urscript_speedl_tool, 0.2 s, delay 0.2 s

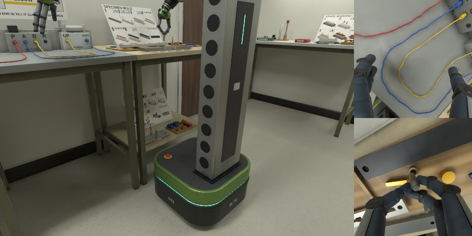R -89 30 1618, -1 100 2, 89 0 45, 0, tips 0 -9 143, 12 14 147, -12 -4 141. L -540 -14 977, -34 90 28, -2 -31 95, 126, tips 0 75 145, 12 -74 147, -12 -74 147. Base. Camera 974, 0 39 92, 100 -1 0

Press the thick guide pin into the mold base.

speedl(in_tool([-0.011, 0.003, -0.078, 0.01, 0.06, -0.02]), a=5) # right
rq_move(255) # right
set_thumb([0.000, 0.000, 0.000]) # right
set_index([0.000, 0.000, 0.000]) # right
set_middle([0.000, 0.000, 0.000]) # right
speedl(in_tool([0.000, 0.000, 0.000, 0.00, 0.00, 0.00]), a=5) # left
rq_move(0) # left
set_thumb([0.000, 0.000, 0.000]) # left
set_index([0.000, 0.000, 0.000]) # left
set_middle([0.000, 0.000, 0.000]) # left
set_base([0.000, 0.000, 0.00])
